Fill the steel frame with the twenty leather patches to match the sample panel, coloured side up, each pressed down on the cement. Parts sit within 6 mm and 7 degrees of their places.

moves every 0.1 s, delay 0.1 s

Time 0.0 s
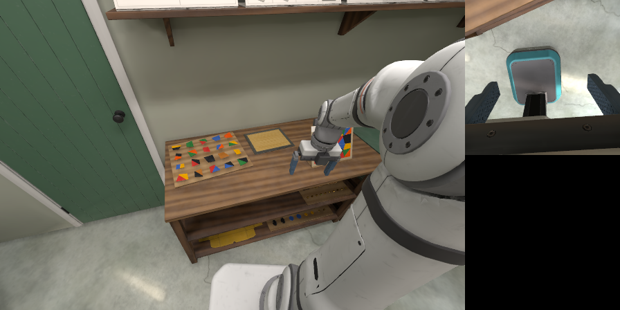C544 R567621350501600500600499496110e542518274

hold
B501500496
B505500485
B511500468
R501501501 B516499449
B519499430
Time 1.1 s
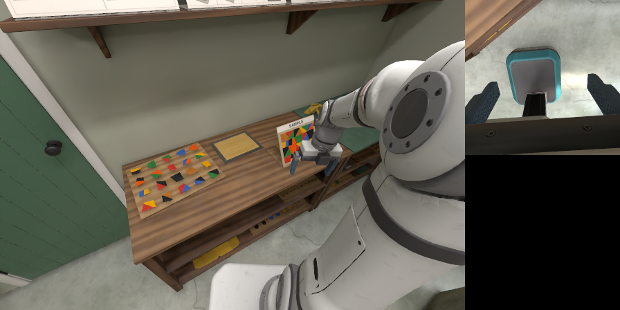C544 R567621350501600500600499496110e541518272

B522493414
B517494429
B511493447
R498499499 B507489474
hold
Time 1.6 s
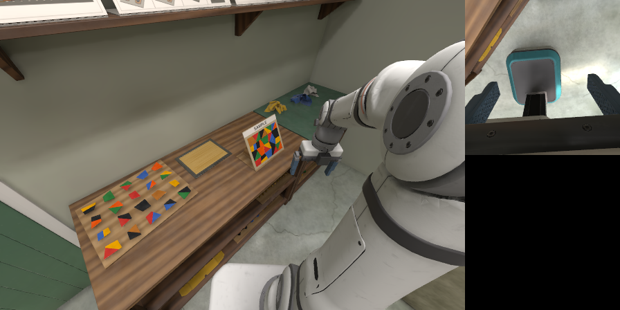C544 R568621350501600500600499496110e542518273

R498499499
hold
hold
hold
hold
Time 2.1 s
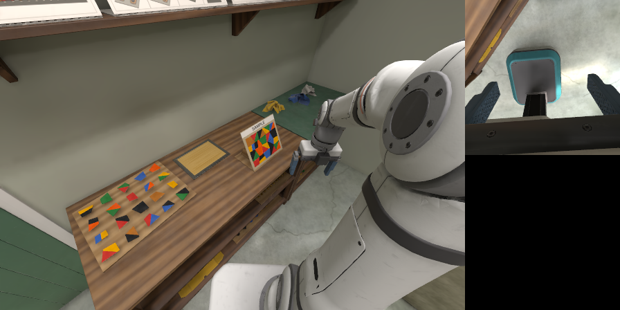C544 R567621350501600500600499496110e541518273

B500500500
B502500505
B504500515
B508500529
R499500500 B511501548
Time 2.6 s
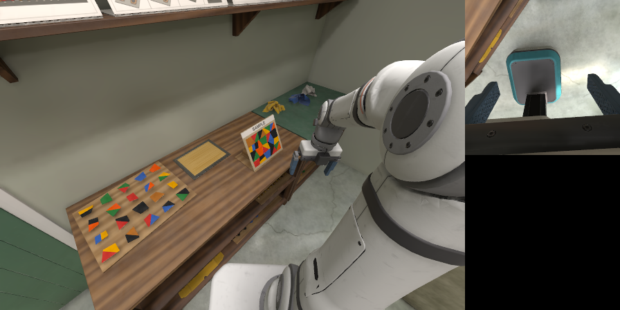C544 R567621350501600500600499496110e542518273

B515501565
R499500501 B517502580
B520503594
R499500501 B522504605
B524505613
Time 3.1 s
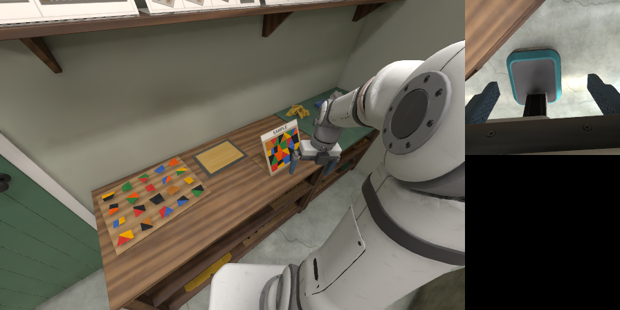C544 R567621350501600500600499496110e542518272

R499500500500499500500 B526506619
B527507621
B525507620
B524508615
B525512601
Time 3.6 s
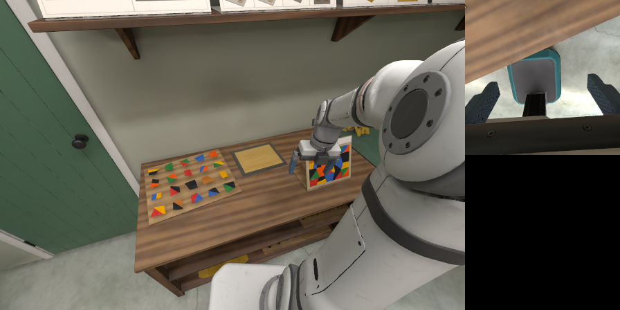C544 R566621351501600500600499497110e542518272

B521511584
R502500499 B515508569
R505498495 B514513550
R498501502500501500500 B511515532
B506514523
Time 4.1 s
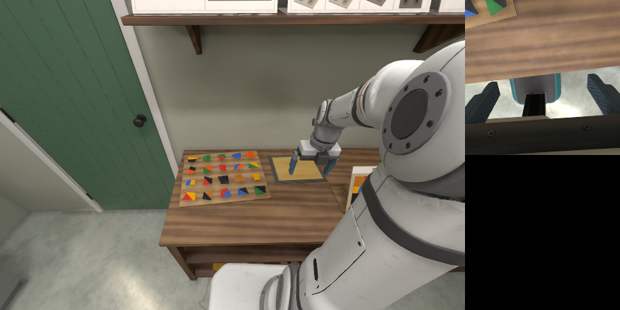C544 R567621350501600500600499497110e542518272

B503515515
R501499499
R499500501
hold
hold
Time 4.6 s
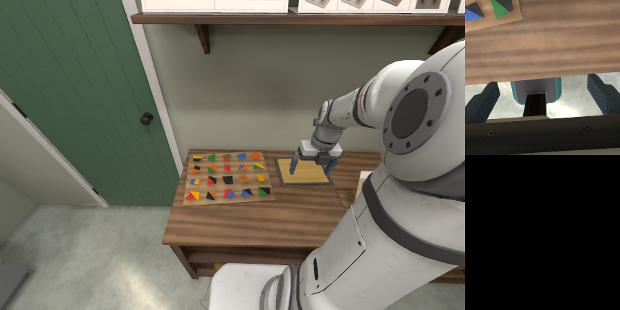C544 R567621350501600500600499496110e541518273

hold
hold
hold
hold
hold
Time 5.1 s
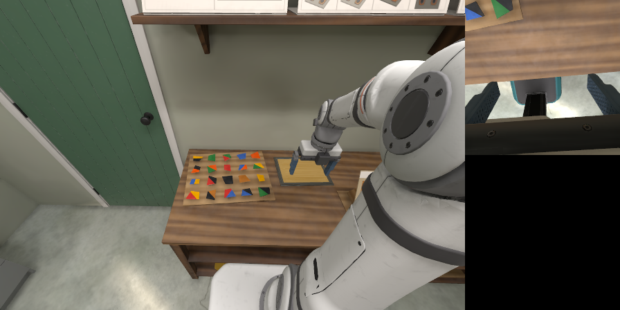C544 R567621350501600500600499496110e541518274

hold
B501500500
B507500500
B513500500
B513500498
hold
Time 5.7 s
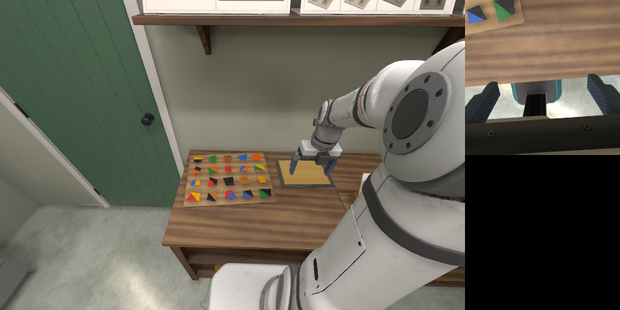C544 R567621350501600500600499496110e542518272

hold
hold
hold
hold
hold
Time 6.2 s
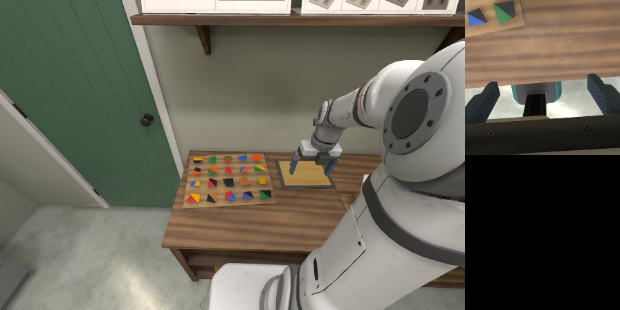C544 R567621350501600500600499496110e541518273

hold
hold
R499502501500499500460 B500500500
R492509507500492500460
R485519514500484500460
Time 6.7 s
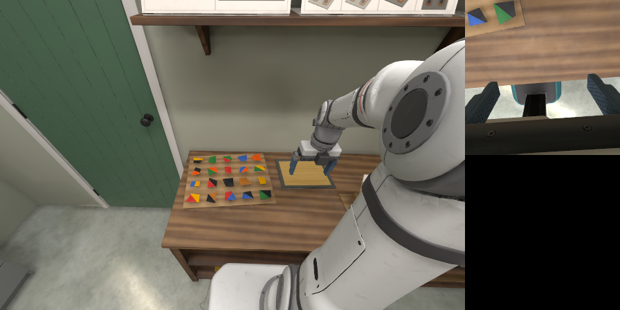C544 R566622351501600500600499498110e541518274

R476530523500476500460
R470537528500470500460
R467540531500467500500
R467541532500466500500
R467542531500466501500
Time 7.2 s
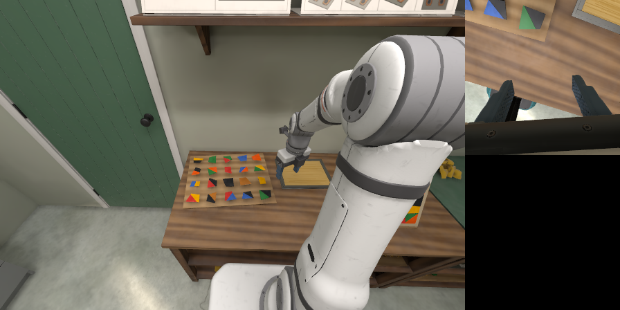C544 R553639364501600499589499546070e542521291

R467542531501466501500
R466541531501467501500
R466541531501467501500
R467541531501466500500
R467541531501466500500
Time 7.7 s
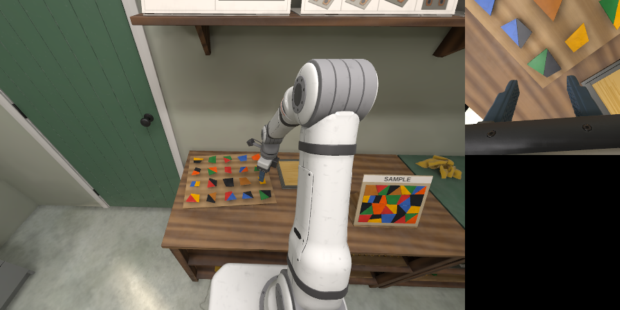C544 R535661381500600499546500589059e537533316

R467541532500466501500
R468540531500467501500
R473534526501472501500
R480525519501479500500
R489513510501489500500
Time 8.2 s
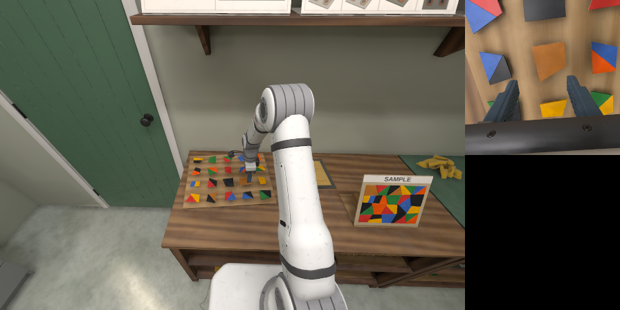C544 R519681396500600499491501600059e528550336

hold
hold
hold
hold
R500507501
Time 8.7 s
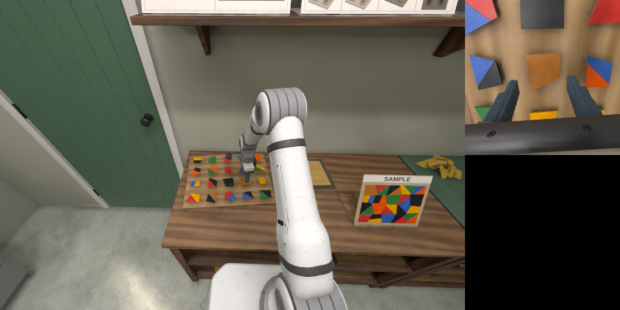C544 R518683397500600500485500599059e526554339

R500514501
R500518501
R499517501
R499515501
R500514500
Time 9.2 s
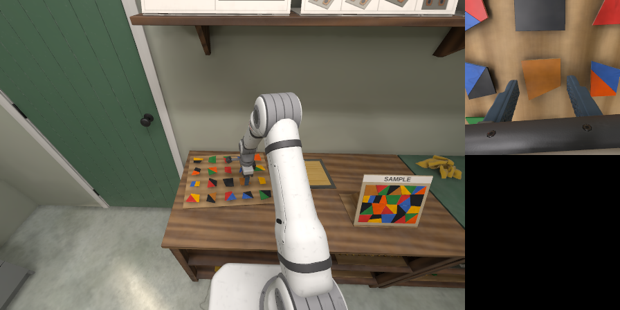C544 R517690398500600500485500599059e526558342

R500508500
hold
R500500500
R500500500500500500485
hold
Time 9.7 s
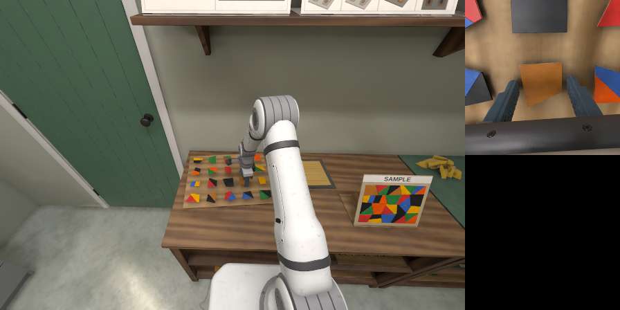C544 R517693398500600500485500599059e525560344

hold
hold
R500493500
R500482500
R500479500
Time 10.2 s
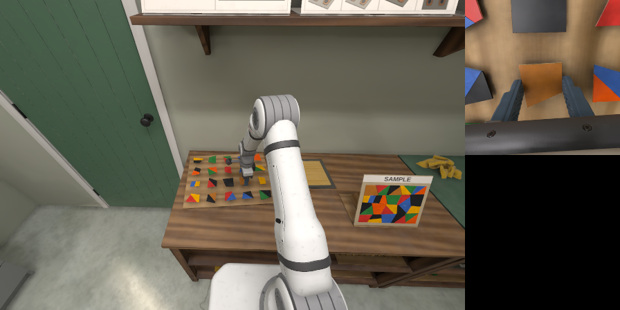C544 R517691398500600500485500599048e525560343

R500488500
hold
R500500500
hold
hold
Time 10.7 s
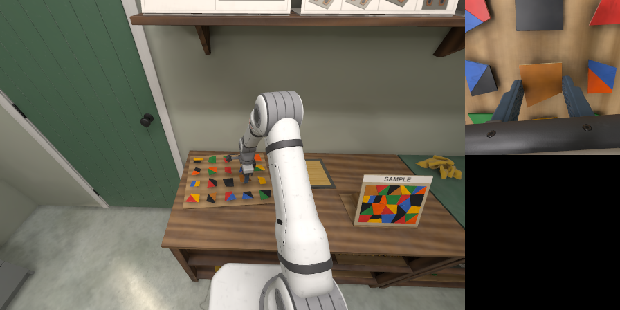C544 R517687398500600500486500599048e526557341

R513500507501501500500
R527499515
R542499523501502500500
R551499528502503500500
R556499530502503500500
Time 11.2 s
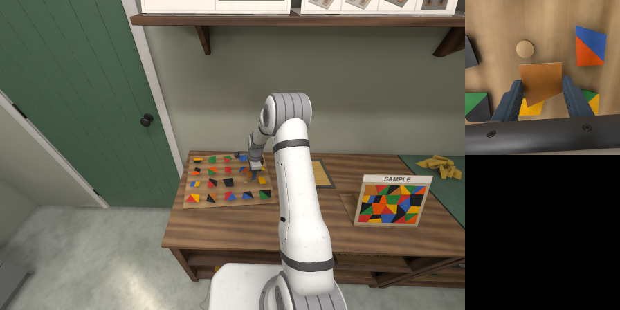C544 R530687405500600501488499599048e532558343

R557499531502503500500
R556499530502503500500
R556499530502503500500
R556499531503503500500
R555499530
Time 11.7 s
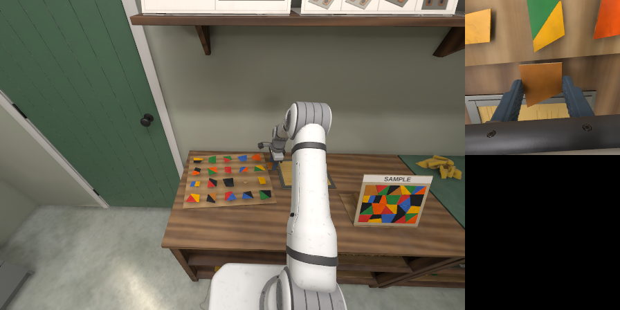C544 R560686421499600504493496600048e549567349

R546499525502502500500
R534499518
R518500510
hold
hold
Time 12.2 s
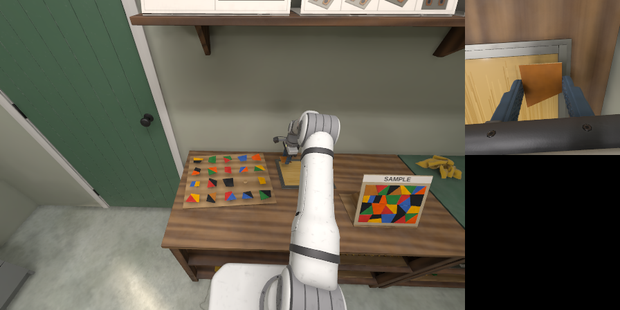C544 R578686431499600506496494600048e560577352

hold
R500499499500501500500
hold
R500506500
R501518500
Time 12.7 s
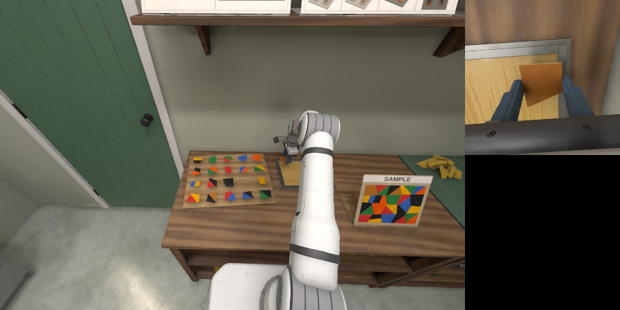C544 R578686431500600506497493600048e560577352

R501524500
R500520500501501500500
R500511500
R500505499
R500502500
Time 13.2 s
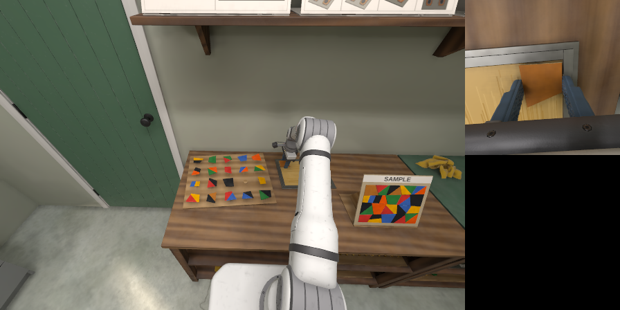C544 R579695431500600507497493600048e561583354

hold
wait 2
R500501500500500500510
R500501500500500500505
hold
hold
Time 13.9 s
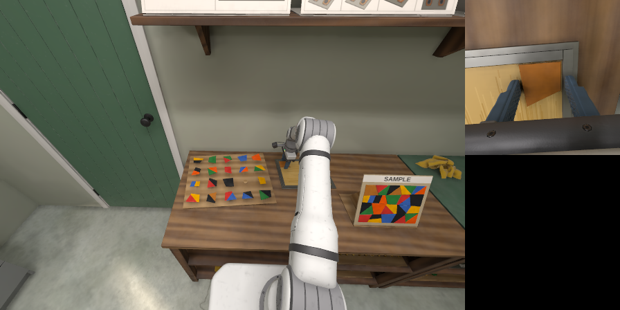C544 R579695431500600507497493600057e561583354

R500501500
hold
R500501501500499500500
R499502501500497500500
R498503502
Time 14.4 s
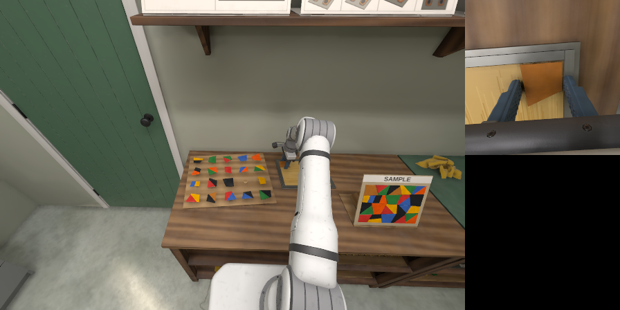C544 R578695431500600506496494600053e561583354

R495503505501498500500
R494503506
hold
R497501499
R499497495
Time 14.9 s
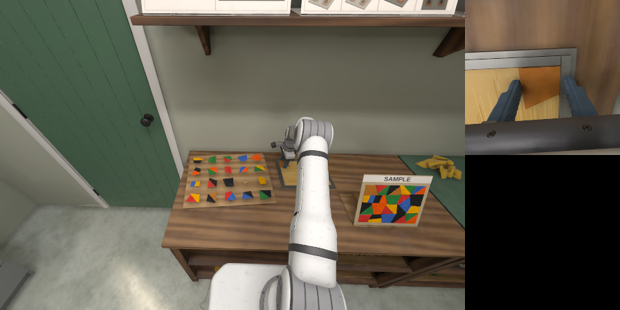C544 R577695432500600506494494600053e560584355

R492488495500504501504
R478476499500510501500
R460477504499517501500
R446487507499524501500
R438496509498528501500
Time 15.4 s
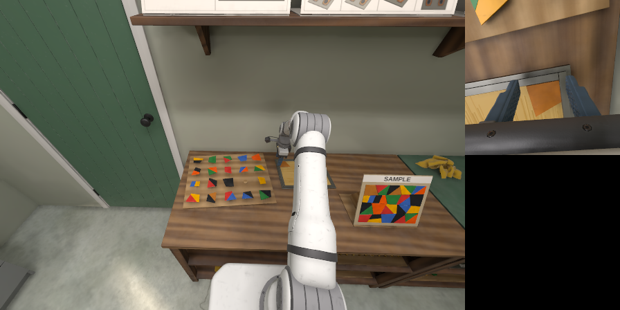C544 R565688432500600506512494599057e554577353

R435499508498529501500
R435500508498530501500
R435500508499530502500
R435500508499530502500
R435500507498530501500
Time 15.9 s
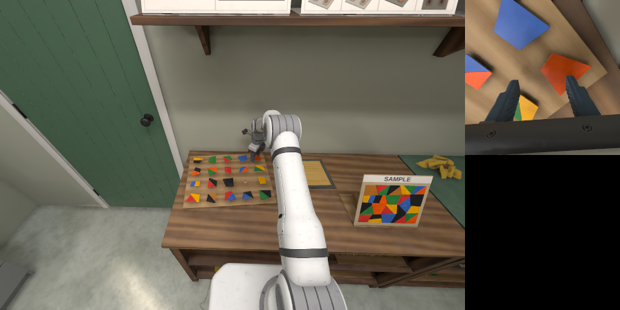C544 R531687437500600503561497579057e536580356

R435500508498529501500
R435501508499529501500
R442503507499527500500
R453506505499522500500
R470507504499514501500
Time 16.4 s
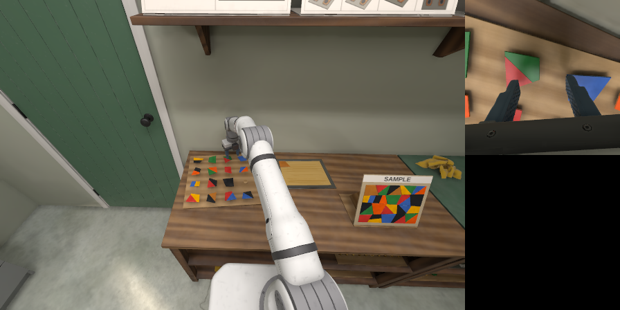C544 R499688441501600500592499539057e518591357

R488504502500506501500
hold
hold
R500500500
hold
hold
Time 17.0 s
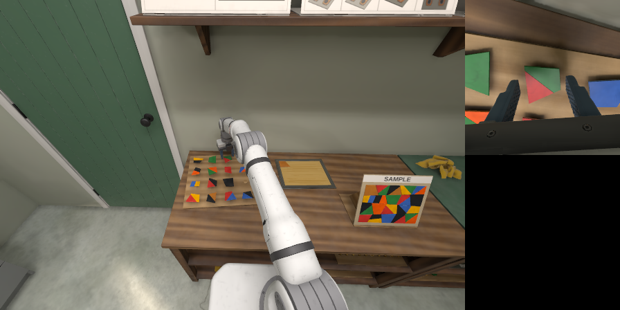C544 R493689442500600500595500530057e514597358

R501507500
R501513500500500500485
R501511500
hold
hold
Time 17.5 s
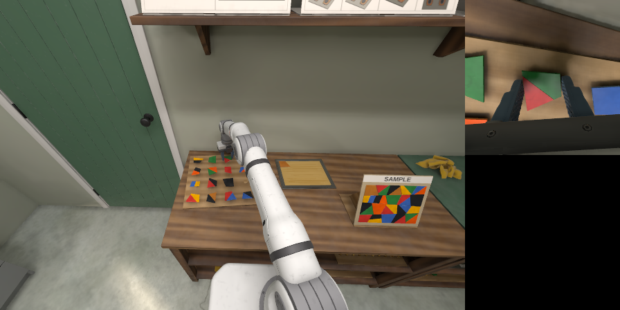C544 R493693442500600500595500531046e514600358

R500497500
R499488500
R499478500
R500482500
hold
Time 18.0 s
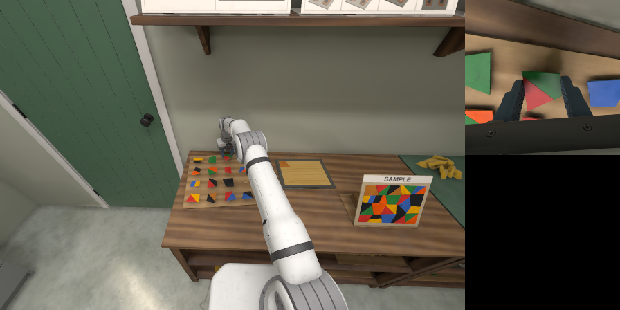C544 R493687442500600501595499531045e514597358

R500500500
hold
hold
hold
R515500498500508500500
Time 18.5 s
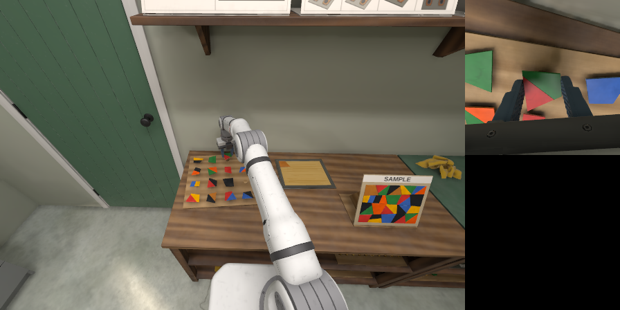C544 R493687442500600500595500531045e514596358

R532500497500517500500
R549499496501526500500
R559499494501532500500
R564499493501535500500
R566499493501536501500
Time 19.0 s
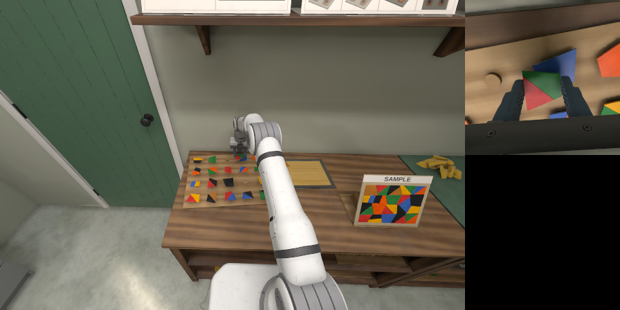C544 R515687440500600501599500490045e524587357

R565499494501535501500
R565499494501535501500
R565499493501535500500
R565500493501535501500
R565500493501535501500
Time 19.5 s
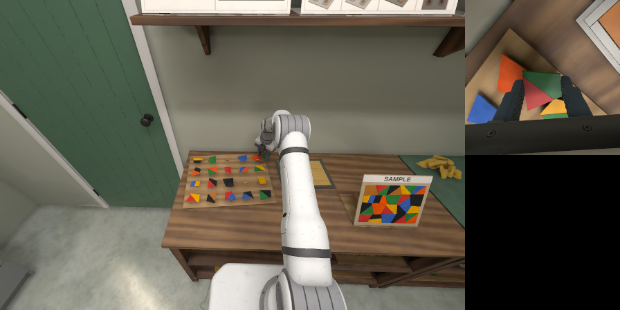C544 R549687436500600504573502431045e542580355

R565500494501535501500
R565499494501535501500
R562501494502534502500
R552510494502529502500
R539519495501522501500
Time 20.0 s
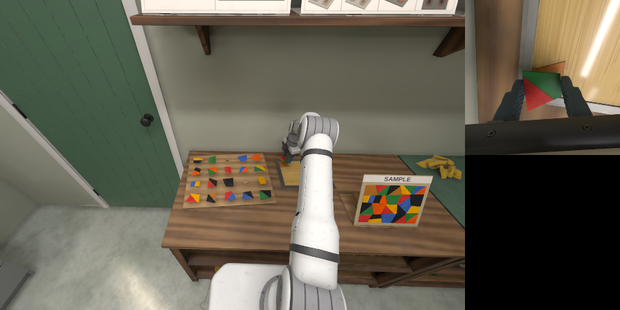C544 R583687432500600507518507402045e561580353

R521520498500512500500
R507514500
R501507500
R500503500
R500501500
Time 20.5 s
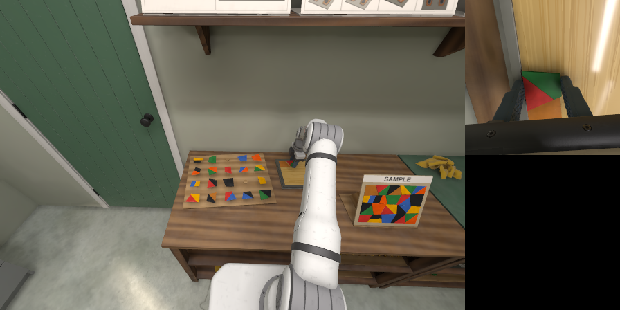C544 R591695431500600507503507400045e567586353

hold
hold
R499500500500500500510
R499500500500500500505
hold
hold
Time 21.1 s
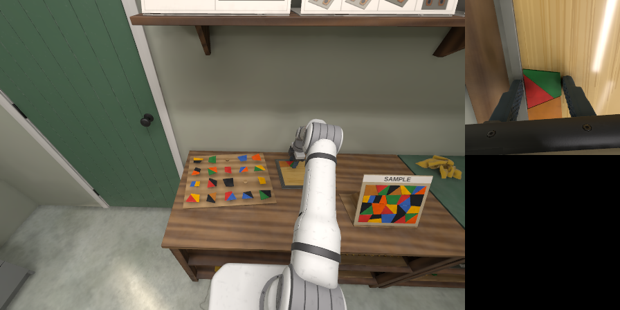C544 R591695432500600507503507400054e567587354

R500501499500499500500
R500501500500497500500
R499501502500497500500
R497501504
R496501504
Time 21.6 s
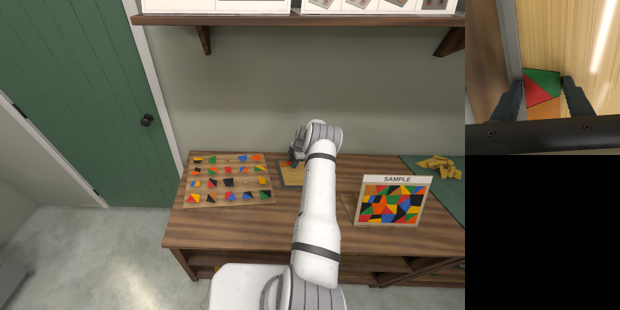C544 R590695432500600506506506400050e567587354

hold
R499499499
R500496495
R493487490500497500504
R480476486500493500500
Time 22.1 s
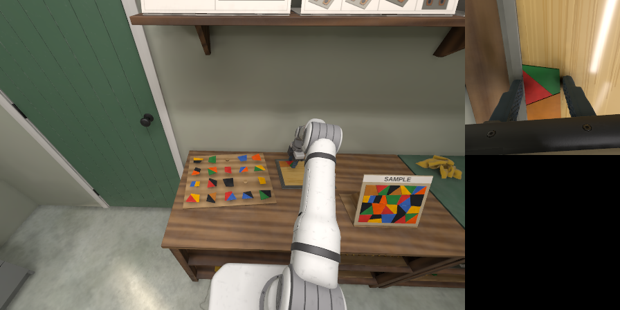C544 R589694431500600506506506400050e566586353

R464477481500487499500
R450487475499483498500
R443496471499480499500
R440499470499479499500
R441499470498479499500
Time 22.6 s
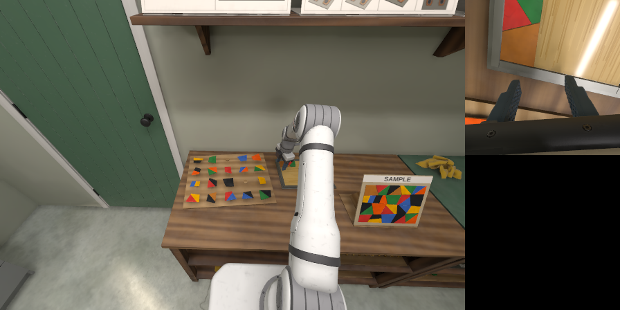C544 R566687419500600506534506406054e555569348

R440499470498478499500
R440500470499478499500
R441500469499479499500
R441500469498479500500
R440499470498479500500
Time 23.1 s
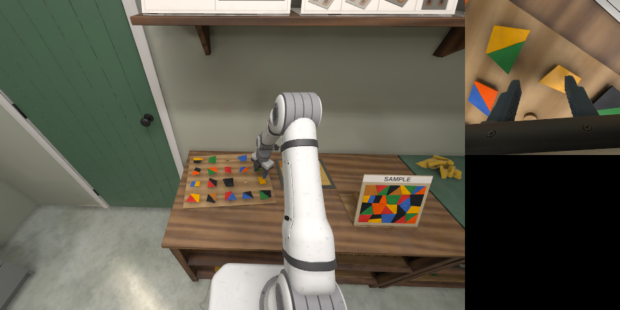C544 R535687403501600504568502427054e537558343

R440500470499479500500
R440499470499479500500
R441500470498479500500
R441500470498479500500
R441500470499479500500
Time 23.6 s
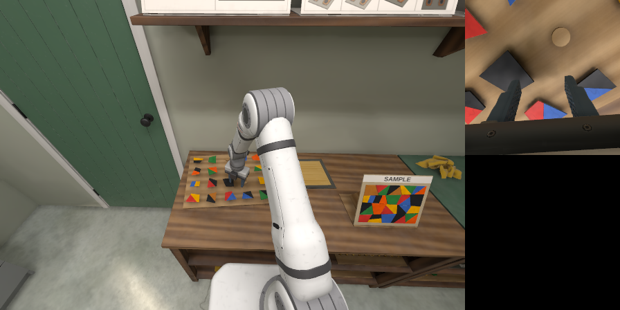C544 R503687388501600502591500458054e519553337

R440499470499479500500
R446502473499481500500
R457507478499484500500
R473508486499490501500
R488504494499496501500
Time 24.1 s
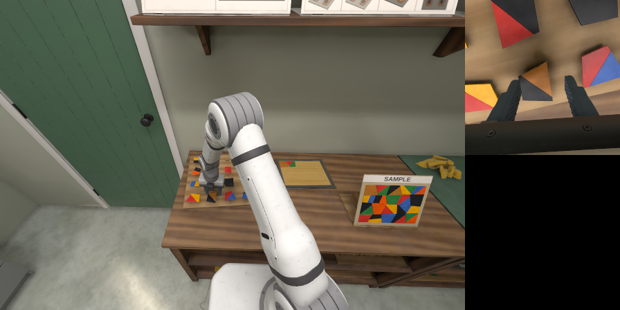C544 R476689374501600500600499490054e501553330

hold
hold
R500500500500500500500
hold
hold
R500507500
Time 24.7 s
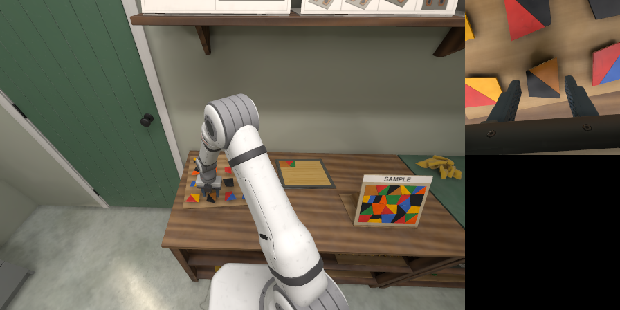C544 R474689373501600500600499492054e499554330

R500514499500500500485
R500512499
hold
hold
R500498500
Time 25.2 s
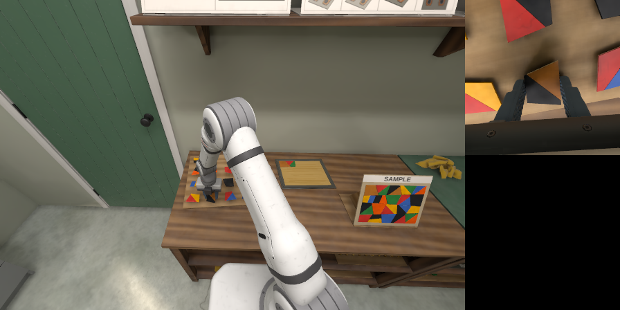C544 R474693373501600500600499492042e498556331

R500488500
R500478500
R500482500
hold
R500500500
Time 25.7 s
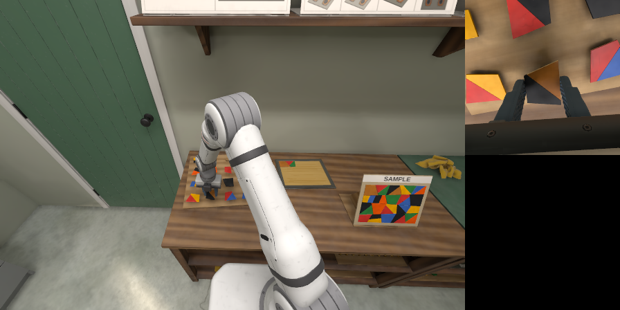C544 R474687373501600500600499492042e499552329

hold
hold
hold
R514500506500504500500
R529500513501509500500
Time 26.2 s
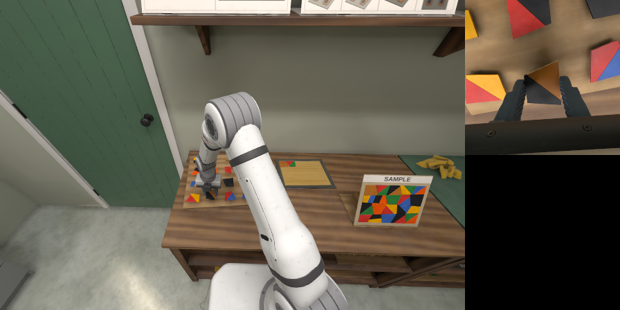C544 R474687373501600500600499492042e500552328

R545500521501514501500
R554500525501518500500
R559500528501520500500
R560500528501520500500
R560500528502519500500
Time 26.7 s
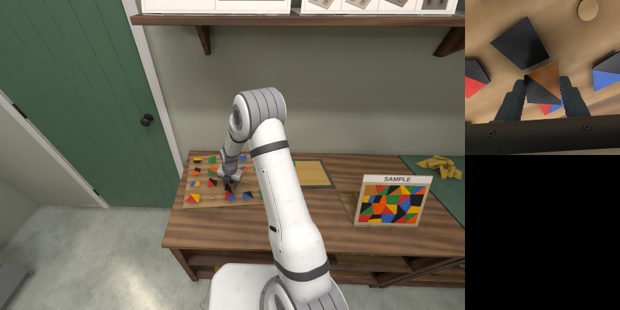C544 R500687385500600501593501463042e514552335

R560499527502519500500
R560499528501519500500
R560500528501520500500
R560500528501520500500
R559500527501520500500
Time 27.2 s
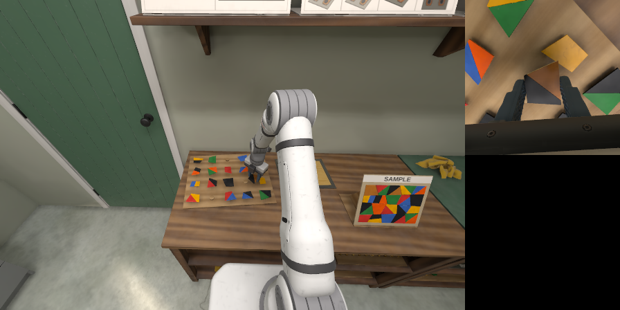C544 R532687400500600503574502433042e533555341

R559500527501519500500
R560500527501519500500
R560500528502519500500
R559500527502520501500
R559500527501520501500
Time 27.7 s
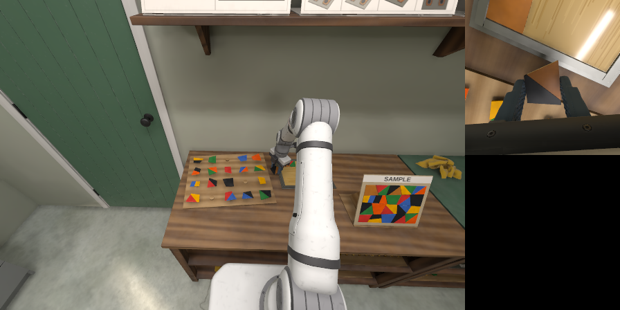C544 R564687414500600505546504411042e551563346

R560500528501519501500
R560500528501519501500
R557502527502519501500
R548510522502516500500
R536518516501512500500
